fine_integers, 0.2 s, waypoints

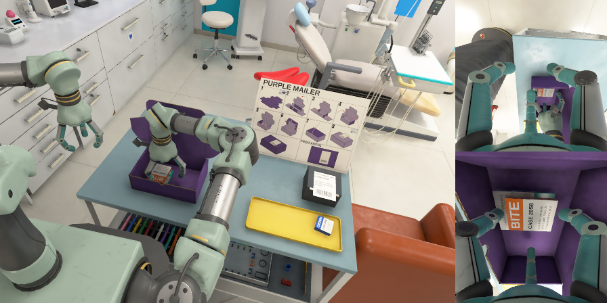R 518 -11 48, 0 0 -100, 86 -51 0, 98, tips 0 -58 146, 50 29 147, -49 28 147. L 450 212 196, 0 0 -100, 87 49 0, 60, tips 0 38 147, 33 -19 147, -33 -19 147. Base. Camera -115 -286 809, 72 7 -69, 18 -98 9
51823,-1062,4783,-27292,-15499,-69,9833,0,-5760,14649,5008,2880,14669,-4862,2803,14663,45015,21237,19637,-15929,-27070,-17,6013,0,3792,14665,3321,-1898,14691,-3280,-1924,14687,0,0,0

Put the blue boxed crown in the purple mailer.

51780,-1082,7997,-27268,-15491,-9,9892,0,-5783,14649,5033,2890,14675,-4852,2803,14683,45004,21263,19642,-15926,-27064,-45,6096,0,3827,14697,3360,-1952,14714,-3339,-1933,14692,-1,-4,-1
